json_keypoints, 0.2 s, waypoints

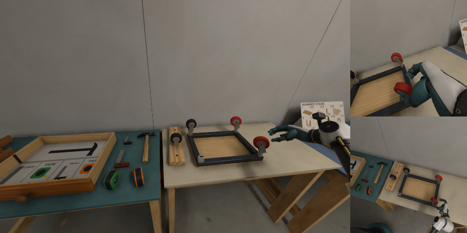R 580 -592 196, 42 62 -66, 83 -56 0, 53, tips 15 13 124, 24 81 125, 7 81 125, -10 40 66, -21 39 59. Base. Camera 146 -18 573, 88 -11 -47, -12 -99 1
{"arm": {"points": [530.3, -667.0, 275.3, 550.0, -572.2, 195.7, 610.3, -612.7, 195.5], "thumb": [15.5, 12.9, 124.0], "index": [23.6, 80.5, 125.5], "middle": [6.6, 80.5, 125.4], "ring": [-10.1, 40.2, 66.1], "little": [-21.5, 38.5, 59.0]}, "base": [0.0, 0.0, 0.000]}

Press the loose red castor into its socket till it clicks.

{"arm": {"points": [556.8, -619.8, 278.8, 575.4, -525.6, 198.1, 636.0, -566.3, 197.6], "thumb": [15.0, 12.2, 123.9], "index": [23.6, 81.2, 125.8], "middle": [6.6, 80.4, 125.4], "ring": [-10.2, 39.9, 65.7], "little": [-21.4, 39.1, 58.5]}, "base": [-0.1, 0.3, 0.000]}
